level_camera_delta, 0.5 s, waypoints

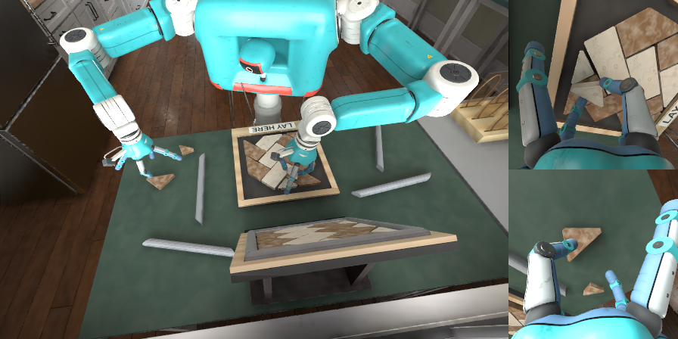R -363 567 444, -1 100 0, -16 0 99, 62, tips 0 -37 123, 96 0 108, 0 37 123, -96 0 108. L 88 563 406, -18 98 3, -94 -18 30, 30, tips 0 21 124, 83 0 118, 0 -22 123, -88 0 115. Base. Camera 629, -4 81 59, 100 5 0

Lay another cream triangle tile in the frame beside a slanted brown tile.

R500499500500500500501t500499500i500500500m500500500r501500501 L578507512501467507486t500493497i500500500m500509496r499500499 B500500500
